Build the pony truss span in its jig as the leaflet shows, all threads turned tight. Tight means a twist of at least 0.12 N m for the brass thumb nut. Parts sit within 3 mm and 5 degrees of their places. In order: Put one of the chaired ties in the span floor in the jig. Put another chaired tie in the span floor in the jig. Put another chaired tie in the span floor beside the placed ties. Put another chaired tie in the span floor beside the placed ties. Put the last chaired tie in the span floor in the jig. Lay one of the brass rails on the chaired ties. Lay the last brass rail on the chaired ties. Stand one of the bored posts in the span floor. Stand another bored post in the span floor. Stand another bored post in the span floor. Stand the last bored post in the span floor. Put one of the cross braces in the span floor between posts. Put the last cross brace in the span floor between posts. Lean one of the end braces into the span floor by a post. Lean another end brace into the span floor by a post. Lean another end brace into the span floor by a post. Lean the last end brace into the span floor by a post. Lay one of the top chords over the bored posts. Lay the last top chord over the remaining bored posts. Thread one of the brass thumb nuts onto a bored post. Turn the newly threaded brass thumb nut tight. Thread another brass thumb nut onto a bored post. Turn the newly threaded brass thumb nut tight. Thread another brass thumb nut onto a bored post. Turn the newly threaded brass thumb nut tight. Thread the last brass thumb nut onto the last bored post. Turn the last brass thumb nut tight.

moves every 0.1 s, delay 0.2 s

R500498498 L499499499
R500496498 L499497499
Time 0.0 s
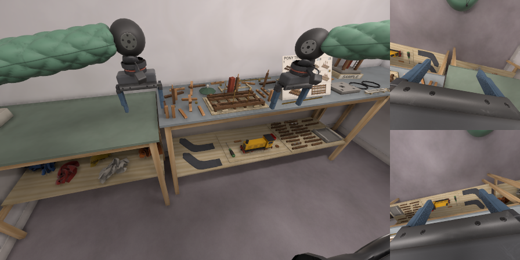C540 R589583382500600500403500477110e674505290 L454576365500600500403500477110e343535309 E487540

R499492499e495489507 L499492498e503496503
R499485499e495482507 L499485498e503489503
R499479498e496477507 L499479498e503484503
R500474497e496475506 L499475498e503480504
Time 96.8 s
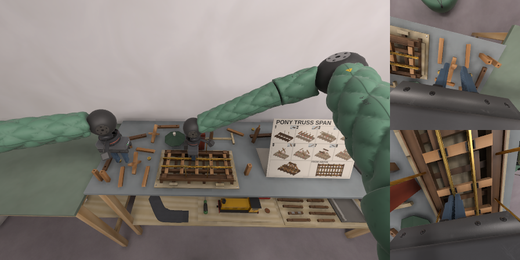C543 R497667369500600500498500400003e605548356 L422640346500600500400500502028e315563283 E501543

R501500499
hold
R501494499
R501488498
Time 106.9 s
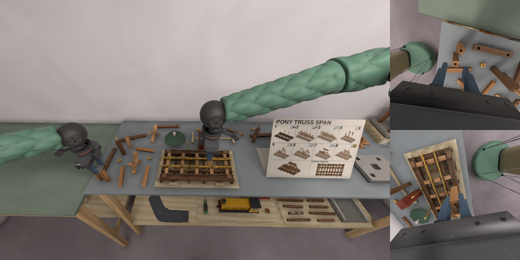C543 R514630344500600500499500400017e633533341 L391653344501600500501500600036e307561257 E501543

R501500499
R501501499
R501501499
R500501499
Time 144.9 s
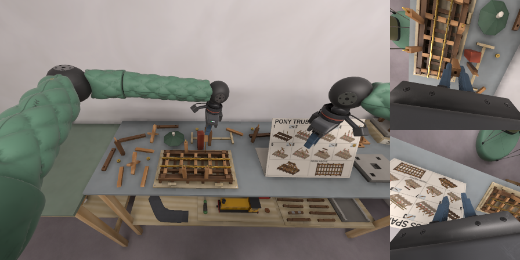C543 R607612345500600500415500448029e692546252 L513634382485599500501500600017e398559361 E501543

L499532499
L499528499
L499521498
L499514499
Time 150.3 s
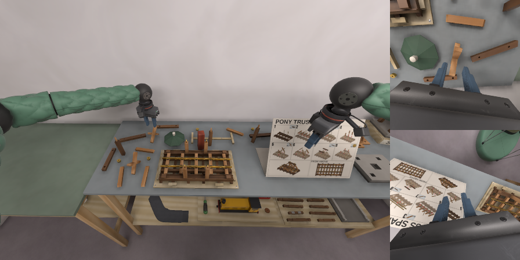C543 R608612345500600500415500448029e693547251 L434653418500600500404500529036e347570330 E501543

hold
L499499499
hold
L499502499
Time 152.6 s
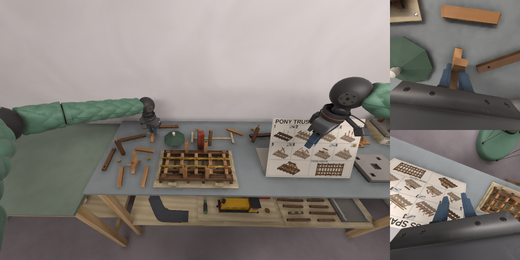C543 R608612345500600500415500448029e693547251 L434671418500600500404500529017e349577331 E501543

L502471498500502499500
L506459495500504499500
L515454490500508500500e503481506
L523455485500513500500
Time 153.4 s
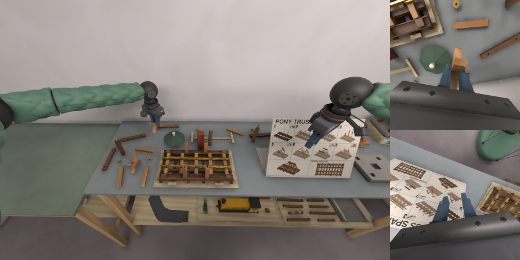C543 R608612345500600500415500448029e693547252 L448644411500600500415500553017e349565333 E501543

L532479480500519500500e516490514
L534480480500519500500
L534484480500519500500
L534486480500519500500
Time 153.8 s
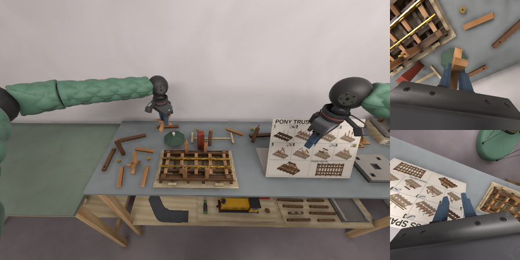C543 R608612345500600499415500448029e693547251 L462635403500600500433500574017e354561337 E501543

L532488481500519499500
L533489480500519499500e523496516
L532492481500519500500
L533494481500519500500
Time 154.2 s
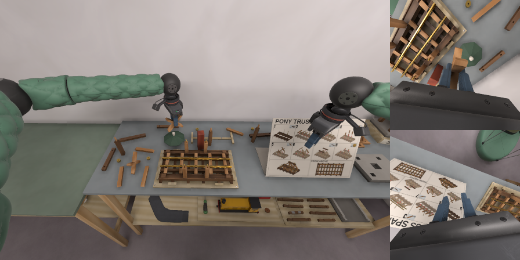C543 R608612345500600500415500448029e692547252 L476630395500600500456500590017e361559343 E501543

L533497480500519500500
L533501480500519500500
L532507480500519499500
L529512482500517499500e528508514
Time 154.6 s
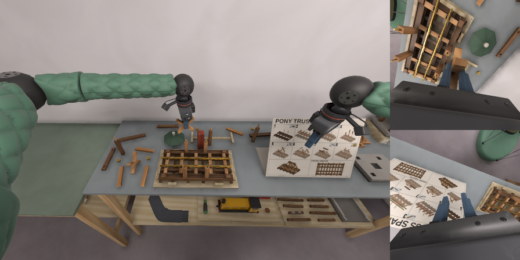C543 R608611345500600500415500448029e692546252 L490629387500600500483499598017e370559349 E501543

L519516488500511500500
L510518493500506500500
L502516497
L499510499
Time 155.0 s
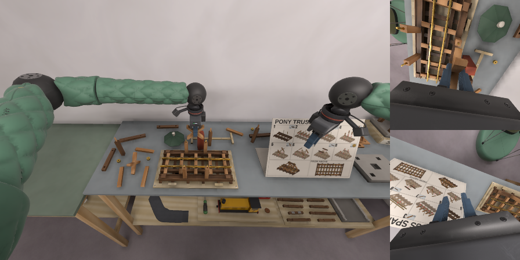C543 R608612345500600500415500448029e692547252 L500636382500600500500500600017e377563352 E501543

L499505499
L499503498
hold
L499500499
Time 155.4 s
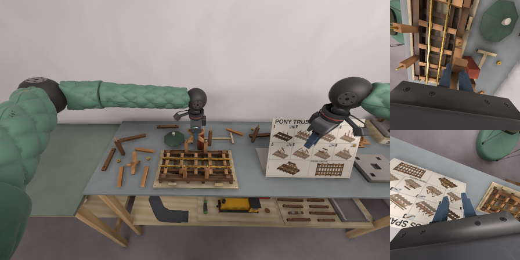C543 R608612345500600500415500447029e692547252 L500640382500600500501500600017e378565352 E501543

hold
hold
L499498499
hold
L499498499500501500500
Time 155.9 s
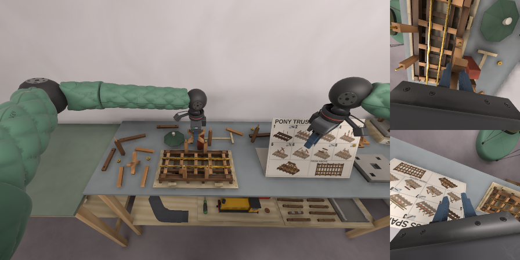C543 R608612345500600500415500448029e692547252 L500640382500600500501500600017e378565352 E501543

hold
L499499499500500502500
L499498499500500506500
L499500499500500506500
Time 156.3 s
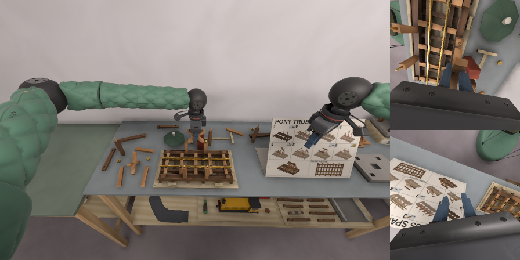C543 R608612345500600500415500448029e692547252 L500640382499600500501500600017e379565353 E501543

L500503499
L499504498500500501500
L501501498
L501501499501500498500
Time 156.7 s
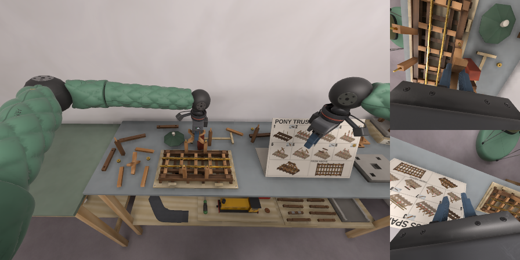C543 R608612345500600500415500448029e692547252 L500642382493600500501500600017e382564354 E501543

L499503499500500494500
L497504499500500493500
L497503499
L498501499
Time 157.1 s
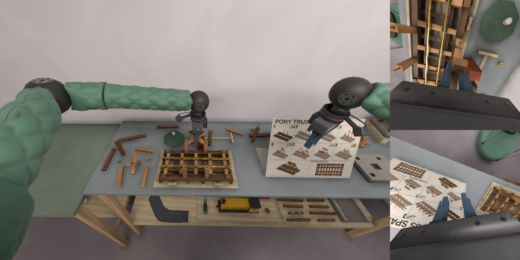C543 R608612345500600500415500448029e692547252 L500643382499600500501500600017e379567353 E501543

hold
hold
hold
hold
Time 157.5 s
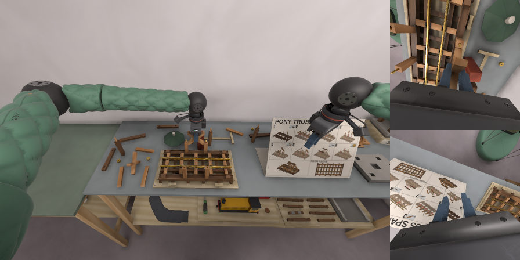C543 R608612345500600500415500448029e692547252 L500644382500600500502500600017e378567352 E501543

hold
hold
L498498498
hold
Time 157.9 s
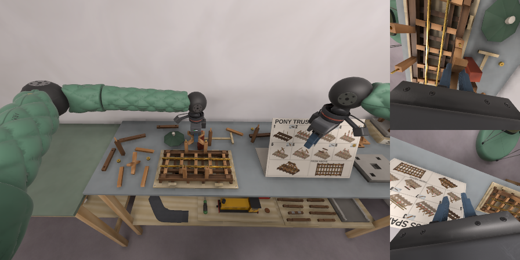C543 R608612345500600500415500448029e692547252 L500644382500600500501500600017e378567352 E501543

hold
hold
L499509499
L499520499e506510502
L498527498
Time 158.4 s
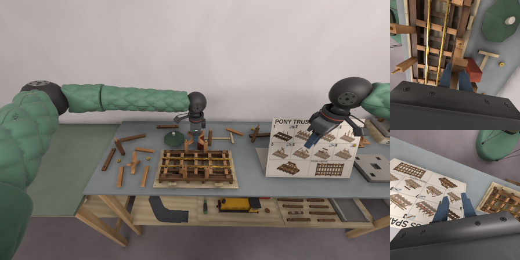C543 R608612345500600500415500448029e692547252 L500644382500600500501500600017e378568352 E501543

L498528499
L499526499
L499520499
L499512500
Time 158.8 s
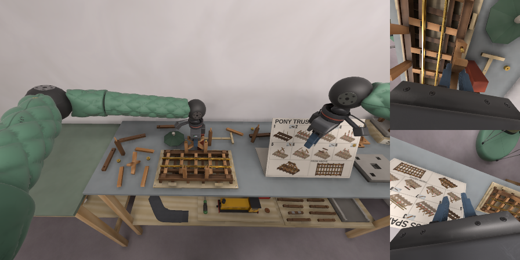C543 R608612345500600500415500448029e692546252 L499656382500600500501500600017e379574352 E501543

L499508500
L499503499
L499500498
L499500497
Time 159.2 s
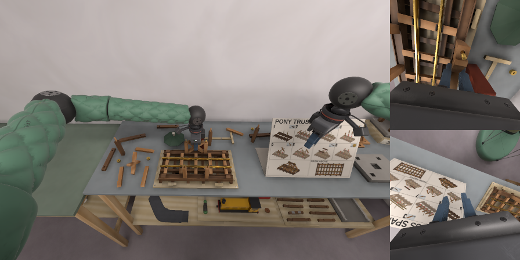C543 R608612345500600500415500448029e692547252 L500661382500600500501500600017e380576352 E501543

L499500497
L499502498
L499503499
L499502499
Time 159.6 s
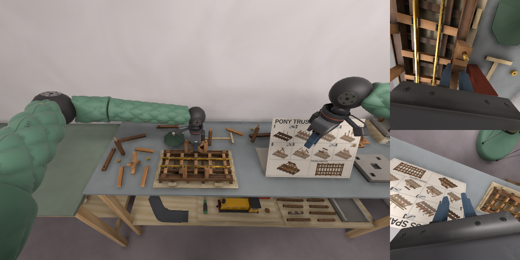C543 R608612345500600500415500448029e692547252 L500662382500600501501499600017e380577352 E501543

hold
hold
L499499499500500500513
hold
hold
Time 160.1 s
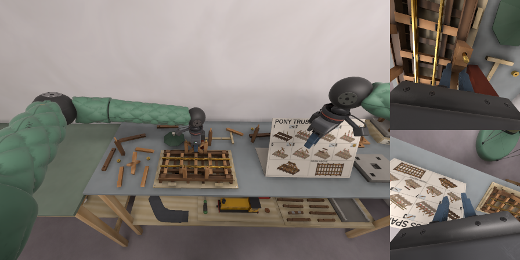C543 R608612345500600500415500448029e692547252 L500663382500600500501500600017e380577352 E501543

hold
L499495499
L499488499
L499476499e502488503
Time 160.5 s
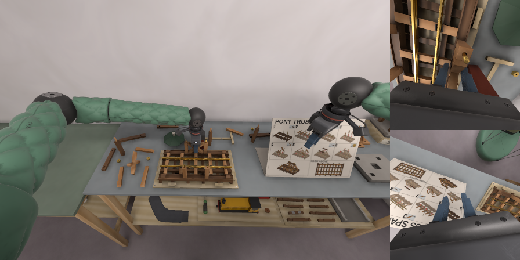C543 R608612345500600500415500448029e692546252 L500662382500600500501500600030e380577352 E501543

L498463499e500480503
L492455497500496500506e494478500
L480455495500490500500e483479494
L470463492500485500500
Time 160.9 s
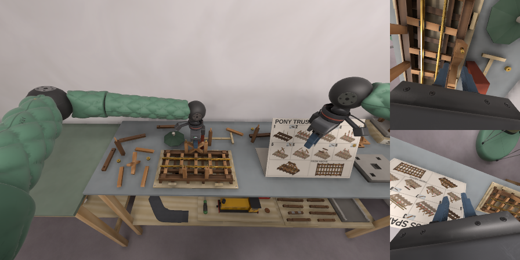C543 R608612345500600500415500448029e692547252 L498649382500600500499500600030e377569352 E501543

L463471492500482500500
L463480491499482500500
L463485491500481500500
L463489491500481500500
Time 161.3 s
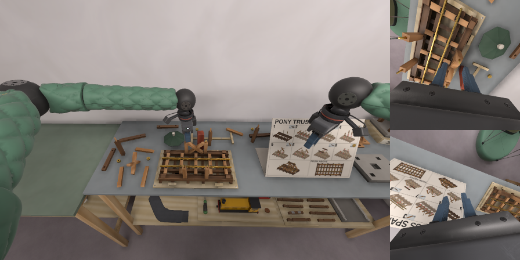C543 R608612345500600500415500447029e692547252 L485637379500600500476500597036e364563345 E501543

L463491491500481500500e473497480
L464493491499482500500e474495480
L463495491500481500500
L462497491500481500500
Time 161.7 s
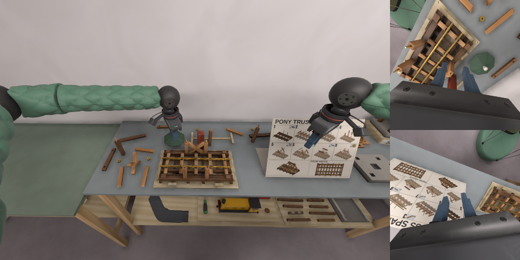C543 R608612345500600500415500448029e693547252 L470633375500600500450500587036e351561335 E501543

L462498491500481500500
L462499491499481500500
L463501491499482500500
L463502491500482500500e479501475
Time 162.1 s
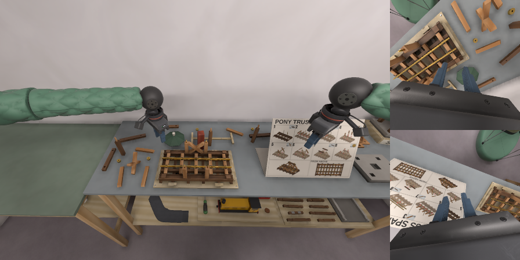C543 R608612345500600500415500448029e693547252 L455633372500600500428500569036e339562323 E501543

L464504491500481500500e478498474
L463506491500481500500
L462508490500481500500
L463512490500481500500
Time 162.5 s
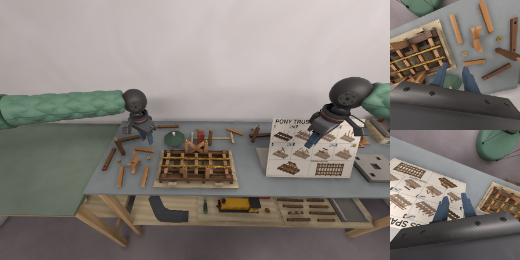C543 R608612346500600500415500448029e693547252 L440634369501600500412501547036e328561310 E501543

L463516491500481500500
L465524492500483501500
L471533493500486501500
L480533495500490500500e497509492
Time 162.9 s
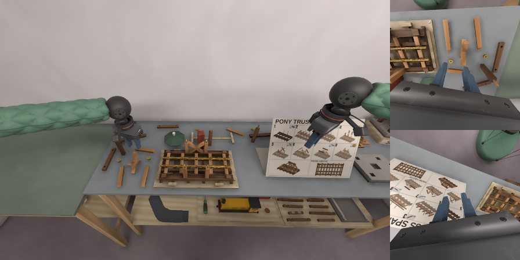C543 R609612346500600500415500448029e693547252 L425642365500600500402500522036e320564297 E501543

L491524498e500507499
L498513499e503503505
L500506499e503504505
L500501499e502502504
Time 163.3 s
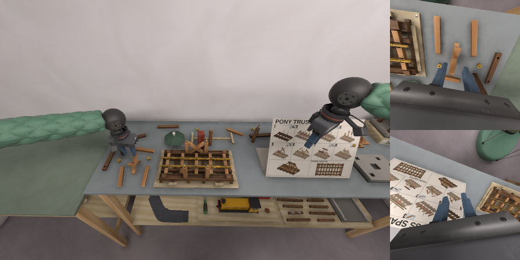C543 R609612346500600499415500448029e693547252 L420653364500600500401500513036e319566294 E501543

hold
hold
hold
hold
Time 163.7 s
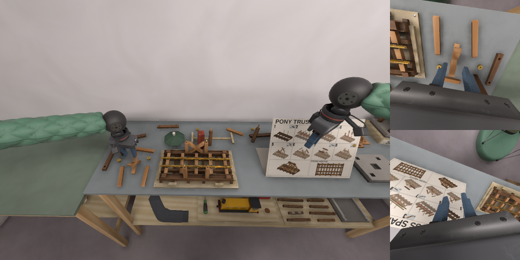C543 R609612346500600500415500448029e693547252 L420654364500600500401500513036e319566294 E501543

hold
hold
L501499499
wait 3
L500504499
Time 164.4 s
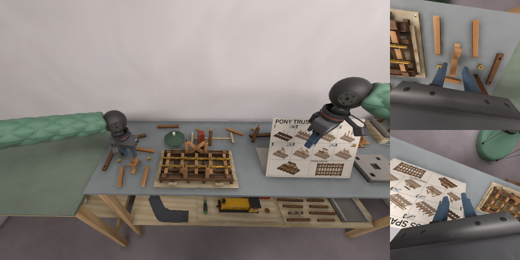C543 R608612346500600500415500448029e693547252 L420654364500600500401500513036e319567295 E501543

L500511500
L500522500
L500531499
L500532498
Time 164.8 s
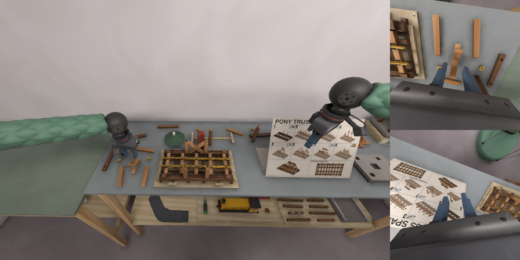C543 R608612346500600500415500448029e693547252 L420659365500600500401500513036e320569296 E501543

L500526499
L499517499e507506509
L500510498
L500503499
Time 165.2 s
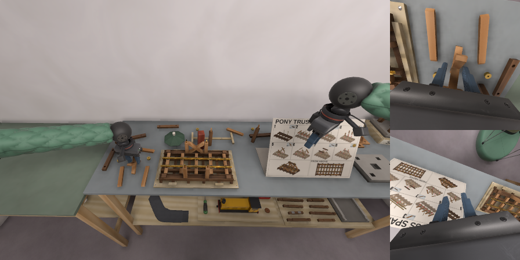C543 R609612346500600500415500448029e693547252 L421671364500600500401500513036e322573298 E501543

hold
hold
L499498499500500500464
L499499499
hold
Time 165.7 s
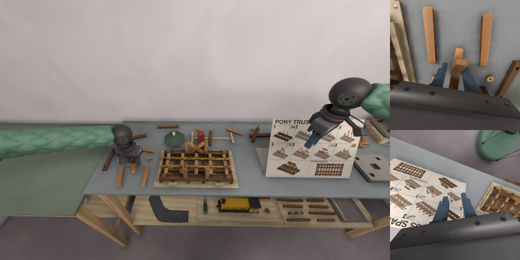C543 R608612346500600500415500448029e693547252 L421672364500600500401500513036e322573298 E501543

hold
hold
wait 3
L499493499
L500486499
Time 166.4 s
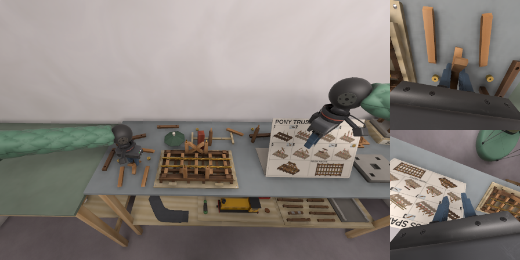C543 R608612346500600500415500448029e693547252 L421672364500600500401500513017e322573298 E501543

L505473498500503500500
L513463496500506500500
L523457494500512500500
L531459491500516500500e511488521
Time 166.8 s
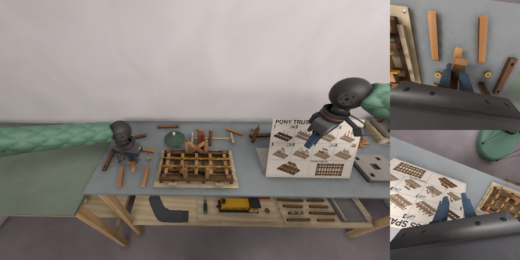C543 R609612346500600500415500448029e693547252 L423662364500600500401500517017e321571298 E501543

L535463491500519500500e515489526
L535469491499519500500e516492527
L537472490499519500500e518494529
L536475490500519500500e521494530
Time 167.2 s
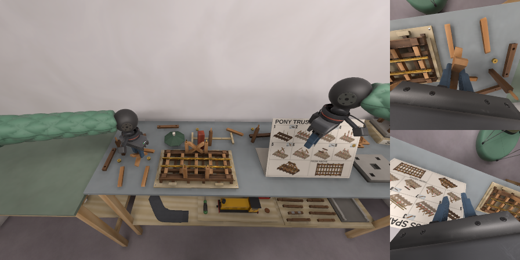C543 R608612346500600500415500448029e693547252 L437647361500600500409500542017e326566306 E501543

L536478489500519500500e521493530
L536480489500520499500
L535482490500519499500
L536483490500519500500
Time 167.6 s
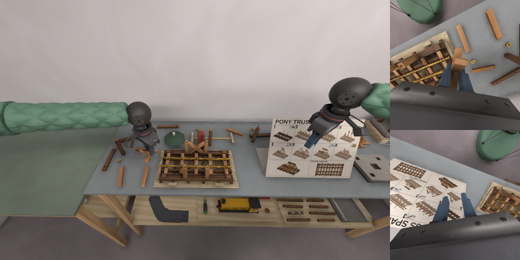C543 R608612346500600499415500448029e693547252 L452637357500600500424500565017e334563317 E501543

L535485490500519500500
L535486490500519500500
L535488490500519500500e530496529
L535490490500519499500e532495528
